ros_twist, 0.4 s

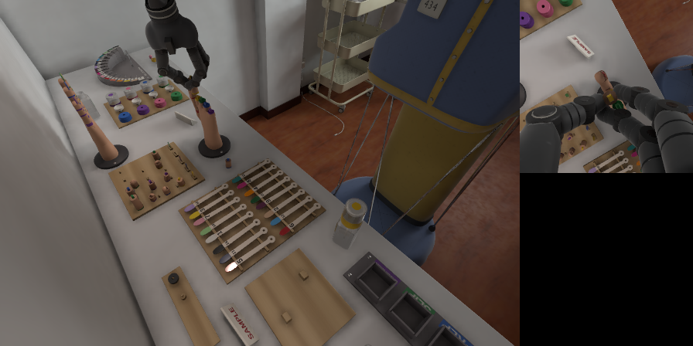R 679 -331 1003, -14 -21 -97, -88 48 2, 0, tips 0 -12 175, 15 18 179, -15 -3 172. Base. Camera 853 331 1365, -32 -58 -75, -85 53 -5

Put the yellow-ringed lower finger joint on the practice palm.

twist: {linear: {x: -0.008, y: 0.000, z: -0.009}, angular: {x: 0.00, y: 0.02, z: 0.00}}
gripper: {position: 0.000}
thumb: {thumb_x: 0.000, thumb_y: 0.000, thumb_z: 0.000}
index: {index_x: 0.000, index_y: 0.000, index_z: 0.000}
middle: {middle_x: 0.000, middle_y: 0.000, middle_z: 0.000}
cmd_vel: {linear: {x: 0.000, y: 0.000}, angular: {z: 0.000}}
